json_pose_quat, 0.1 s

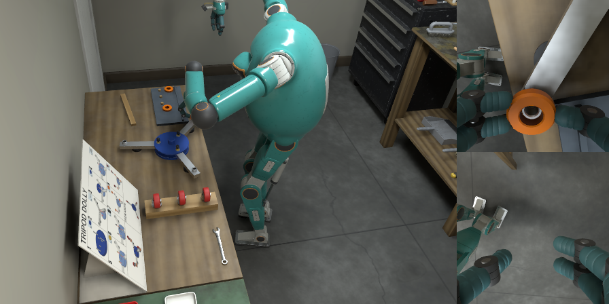R 307 -310 210, 0 0 -100, 47 -88 0, 40, tips 0 -29 145, 12 28 146, -12 28 146. L 329 190 37, -1 2 -100, 99 10 -1, 34, tips 0 26 130, 12 -24 130, -12 -25 130. Base. Camera 47 1694 1187, 6 -75 -66, -99 -13 5
{"right": {"position": [0.307, -0.310, 0.210], "rotation": [0.002, -0.970, -0.242, -0.001], "gripper": 0.040, "thumb": [0.000, -0.029, 0.145], "index": [0.012, 0.028, 0.146], "middle": [-0.012, 0.028, 0.146]}, "left": {"position": [0.329, 0.190, 0.037], "rotation": [0.010, -0.671, -0.742, -0.002], "gripper": 0.034, "thumb": [0.000, 0.026, 0.130], "index": [0.012, -0.024, 0.130], "middle": [-0.012, -0.025, 0.130]}, "base": [0.000, 0.000, 0.000]}

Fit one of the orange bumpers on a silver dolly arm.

{"right": {"gripper": 0.039, "index": [0.012, 0.027, 0.146]}, "left": {"position": [0.329, 0.190, 0.031], "rotation": [0.009, -0.671, -0.742, -0.002], "gripper": 0.019, "thumb": [0.000, 0.021, 0.128], "index": [0.012, -0.021, 0.129], "middle": [-0.012, -0.021, 0.128]}}
